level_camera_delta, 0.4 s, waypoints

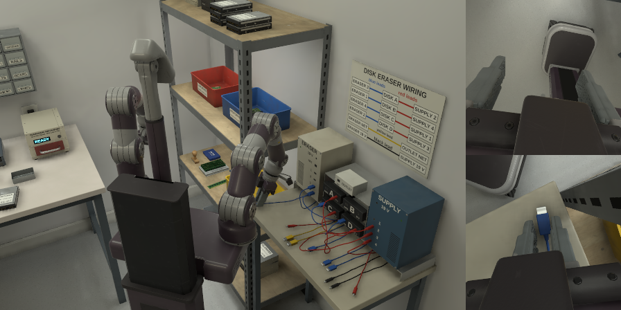R 74 1116 1485, -35 94 -3, -21 -5 98, 22. L -359 897 1506, 0 100 0, 95 0 -31, 94. Base. Camera 1138, -2 51 86, 100 4 0

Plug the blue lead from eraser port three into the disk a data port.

R499505500500500500500 L500500500 B500500500
